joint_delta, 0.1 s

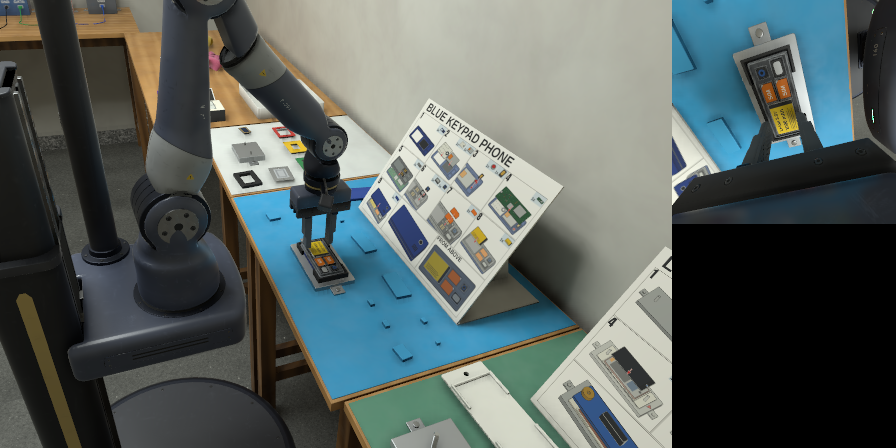R joints -4 17 121 0 42 93, 341 20 847, 0 0 -100, -100 -1 0, 37. Torso joints 426. Base. Camera -4 -788 1460, 36 76 -55, 92 -39 7

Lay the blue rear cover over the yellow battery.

R467467469509535444500 B500500500
